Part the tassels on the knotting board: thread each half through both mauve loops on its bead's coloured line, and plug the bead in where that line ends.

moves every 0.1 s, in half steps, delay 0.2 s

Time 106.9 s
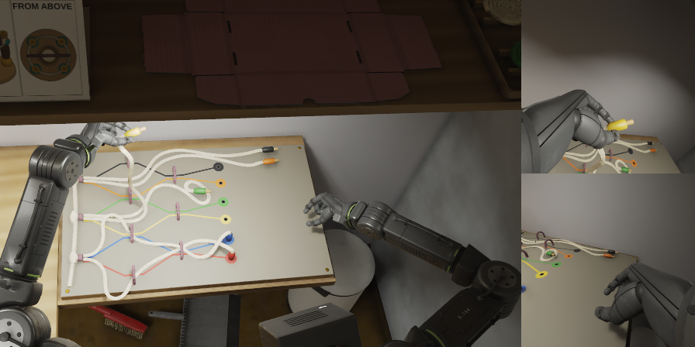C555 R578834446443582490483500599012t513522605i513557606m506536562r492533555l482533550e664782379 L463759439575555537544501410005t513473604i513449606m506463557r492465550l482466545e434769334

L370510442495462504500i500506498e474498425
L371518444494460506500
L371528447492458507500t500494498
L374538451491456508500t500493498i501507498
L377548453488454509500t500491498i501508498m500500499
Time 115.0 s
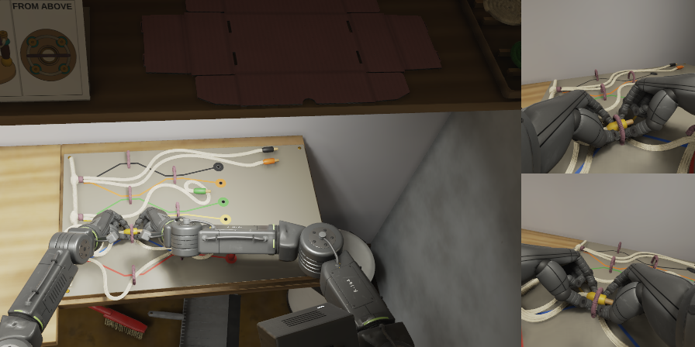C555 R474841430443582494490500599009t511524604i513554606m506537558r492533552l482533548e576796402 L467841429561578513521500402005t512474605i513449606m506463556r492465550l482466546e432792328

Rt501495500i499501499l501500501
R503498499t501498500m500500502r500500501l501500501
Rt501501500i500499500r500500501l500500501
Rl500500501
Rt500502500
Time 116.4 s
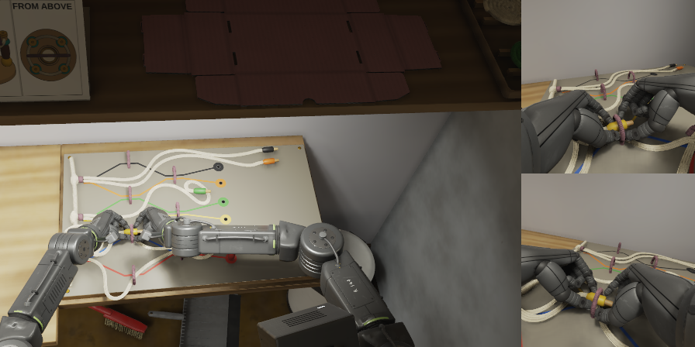C555 R474841430443582494489500599013t512521604i513555605m506536562r492533556l482533550e576796402 L467841429562577514521500402005t512474605i513449606m506463556r492465550l482466546e433793328

Ri500496500
Ri501495500
Ri501495500
Ri501495500
Rt501504500i500497499
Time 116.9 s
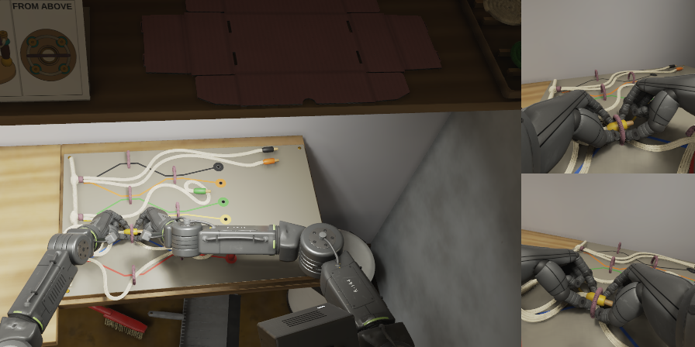C555 R474841431443582494489500599010t512520604i514549606m506536562r492533556l482533550e576796402 L467841429562577514521500402005t512474605i513449606m506463556r492465550l482466546e433793328

Rt501506499i500495498m500500498r500500498l500501498
Rt501506499m500500497r500500497l501500498
Rt501507499i501494498l501500498
Rt501504500i501496499m500500497r500500498l500500498
Rr500501498
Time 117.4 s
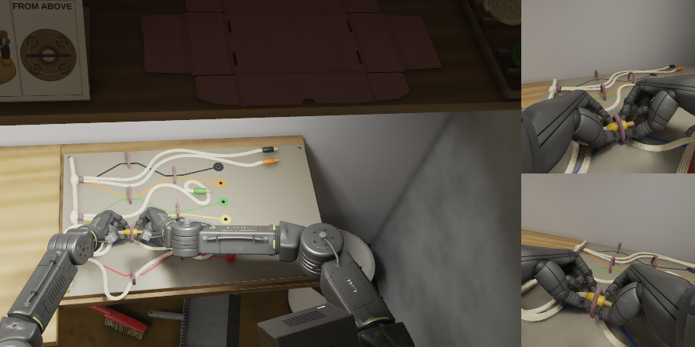C555 R474841431443582494489500599006t512523604i513547605m506537559r492533553l483533548e576796402 L467841429562577514521500402005t511474605i513449606m506463556r492465550l482466546e433793328

Rl500501499
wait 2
Rt500501499i500497499
Rt500500499i500499500
Rt500499500i500501500
Rt500498500i500502500
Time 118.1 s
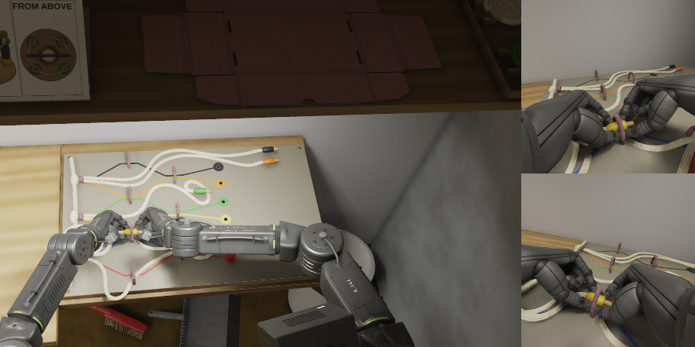C555 R474841431443582494489500599006t512523604i514548605m506537557r492534551l482534546e576796402 L467841429562577514521500402005t511474605i513449606m506463556r492465550l482466546e433793328

Rt500497501i500502500
Ri500503500
Rt501496500i500504500
Rt501498500
hold
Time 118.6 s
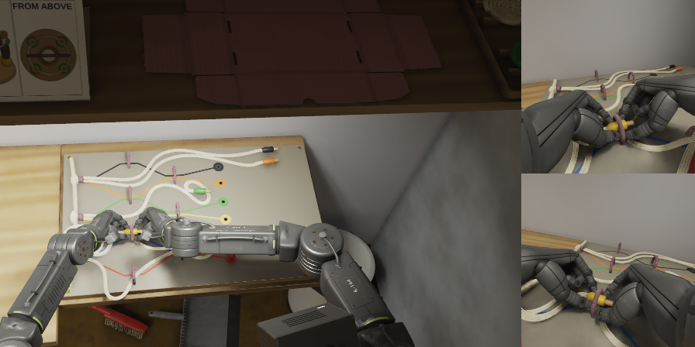C555 R474841430443582494489500599011t511520605i514551606m506537557r492534551l482534546e576796402 L467841429562577514521500402005t512474605i513449606m506463556r492465550l482466546e433793328

hold
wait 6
R504498498500498500500 L504498498499496502500
Rt501504500i500497500m499500505r500500504l500499504 L504498498500494504500
Rt501506500i500494500
R501498498t501506500
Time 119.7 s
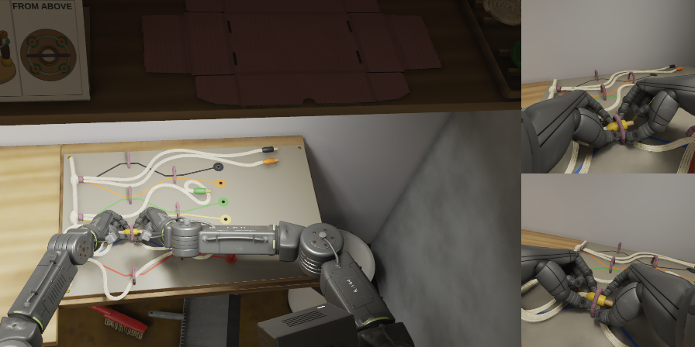C555 R474841430443582494489500599013t512519605i514553606m506536558r492534552l482534547e577796402 L467841429562577515523500403005t511474605i513449606m506463556r492465550l482466546e432792328

Rt500506500i500494500 L503498499
Rt501505500i500499500 L503498499499500502500
R501498498499500502500t501502500i501496499
Rt501505498i501491496m500500499r500500499l500500499
Rt501503499i501492498m501500497r500500497l500500498
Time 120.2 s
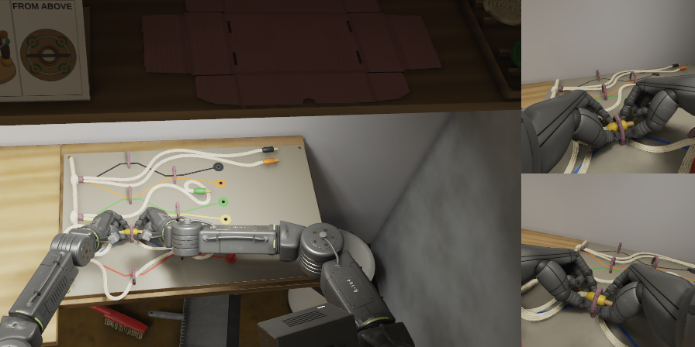C555 R474841430443582494489500599006t512525605i513550606m505537562r492534555l482533550e576796402 L467841429560578515524500403005t511474605i513449606m506463556r492465550l482466546e432792328

Rt501504499i501494498
Rm500500497l501500498
Rm500500498r500500498
hold
hold
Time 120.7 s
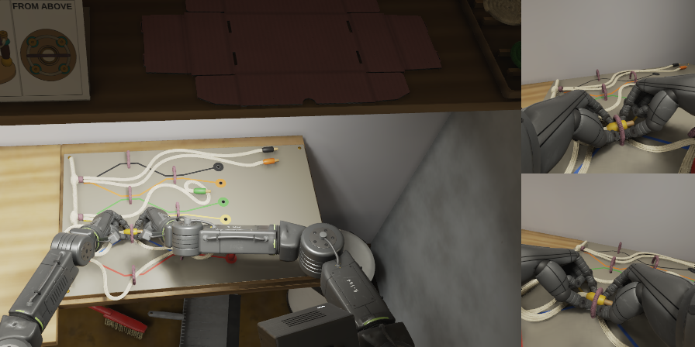C555 R474841431443582493489500599005t512524604i514548606m505537558r492534552l483533547e577796402 L467841429560578515524500403005t511474605i513450606m506463556r492465550l482466546e432791328

Rm500500499l500501499 Li501505499m499500501r500500501
Lt501498499i500501500m499501503r500500502l500501502
Lt501503499i499495500m500501504r499500503l500501503
Lt501504499i499494499
Lt501504499i499493499m500500503r500500502l501501502
Lt502504500l500500501
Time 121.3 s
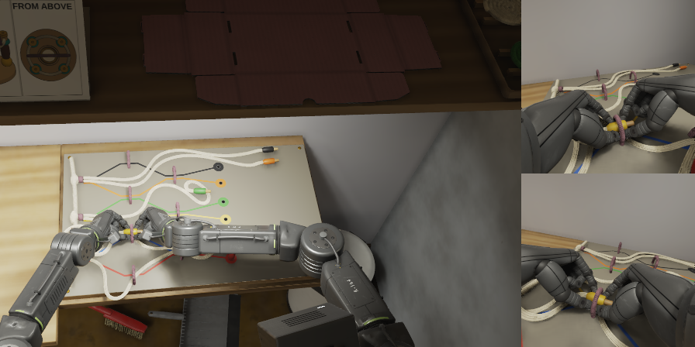C555 R473841430443582493489500599005t512524604i514548606m505537557r492534551l482534546e577796402 L467841429560578515524500403008t511476604i513447605m506464560r491465553l482467548e432792328

Lt502504500i500496500l500500501
Lr500501501l500500501
Lt503504501m500500501
Lt503504501
R512498500 L499488497499502502500t503505502i499500501
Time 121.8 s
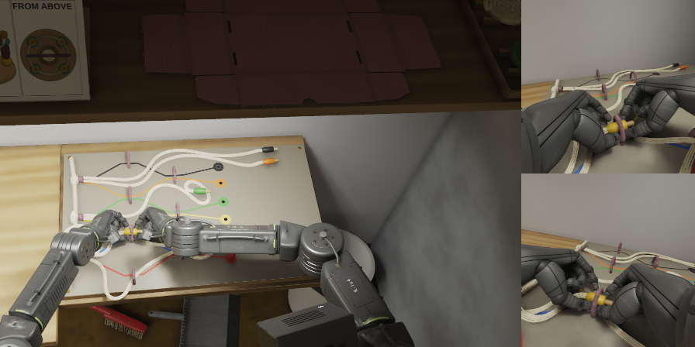C555 R473841430443582493489500599005t512524604i514548606m505537557r492534551l482534546e577796402 L467841429560578515524500403012t512477603i513441605m505464562r492466555l482467550e432792328

R529498502501498503500 L493468496498504503500
R547496506500496504500e548498516 L508450498499508506500
R561496510499496506500e561500519 L541440505500512509500t500499500i500502500
R566492513499496506500e565494519 L575452510500512509500t499497499
R569490512 L593470514
